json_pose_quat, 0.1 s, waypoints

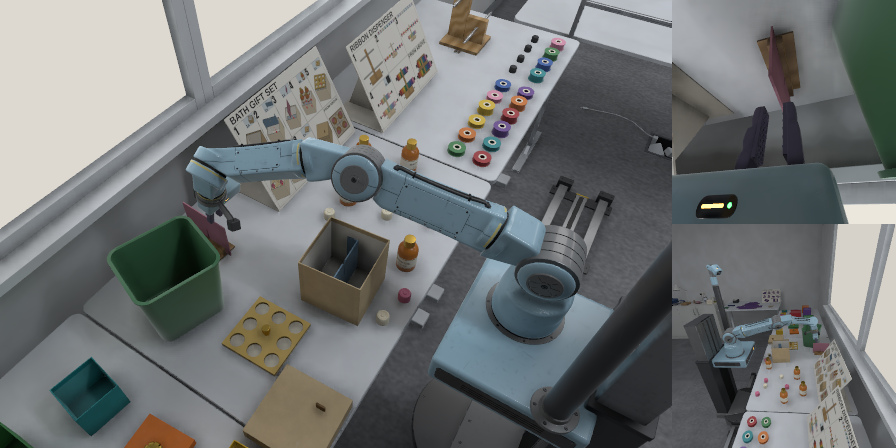R 796 174 144, 21 -2 -98, 7 100 0, 18. Base. Camera 101 717 1093, 34 -55 -76, -85 -53 1
{"arm": {"position": [0.796, 0.174, 0.144], "rotation": [0.108, 0.036, 0.993, -0.005], "gripper": 0.018}, "base": [0.000, 0.000, 0.000]}

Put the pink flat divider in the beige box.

{"arm": {"position": [0.796, 0.169, 0.117], "rotation": [0.107, 0.031, 0.994, -0.006]}}
